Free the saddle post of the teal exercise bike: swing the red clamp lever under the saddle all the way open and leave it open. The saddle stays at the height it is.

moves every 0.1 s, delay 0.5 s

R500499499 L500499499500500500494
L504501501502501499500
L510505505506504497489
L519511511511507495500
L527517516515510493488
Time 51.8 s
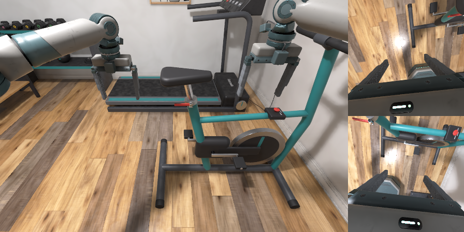C540 R581581381500600500600500500128e632525313 L449596396500600500600500500128e396538329

L534520519517511492500
L537520519519512491489
L538520519520512491500
L537520518520512491489e493525498
L537520518520512491500e494525498
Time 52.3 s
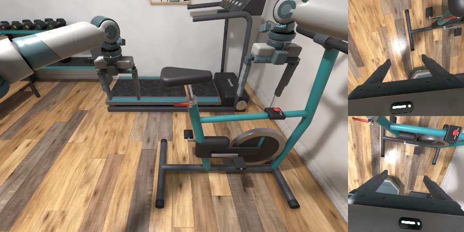C540 R581581381500600500600500500128e632525313 L453598399504600507600497495100e395539329

L537520517520513491488
L537520516520513491500
L537518515520513490495
L536517515520512490500
L534516515520512490500
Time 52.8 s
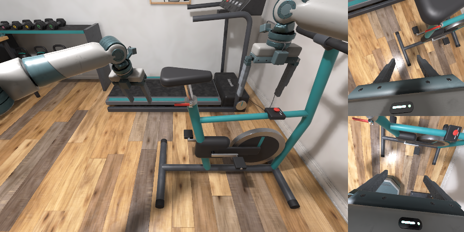C540 R581582381500600500600500500128e632525313 L468608408519593532596489476077e393549329

L533515514520512491500
L532514514520513491500
L531512513520513491500
L529511513520513490500e506533497
L527509513520512490500
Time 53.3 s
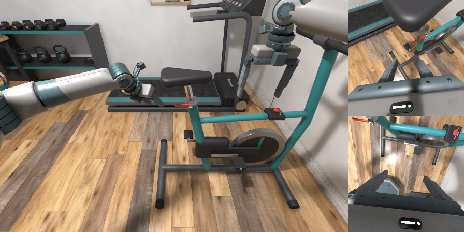C540 R581582381500600500600500500128e632526313 L484617415537577551588487455060e391562328

L525507513520512491500
L521505511518511492500
L516503509515509493500
L509501506510506495500
hold
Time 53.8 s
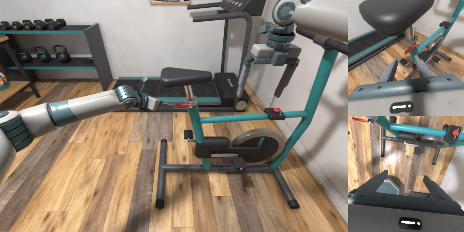C540 R581582381500600500600500500128e632525313 L497622421557555561577492436060e393576326

hold
hold
hold
hold
hold
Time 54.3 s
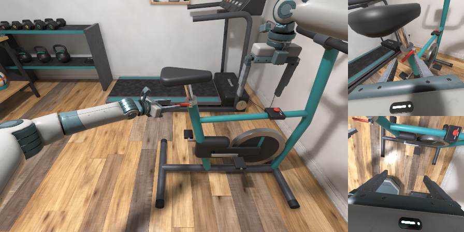C540 R581581381500600500600500500128e632525313 L505624426570535562567500425060e396583326

L500498498
L500498497
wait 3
L509506506500499500500
L518513513
L526516515
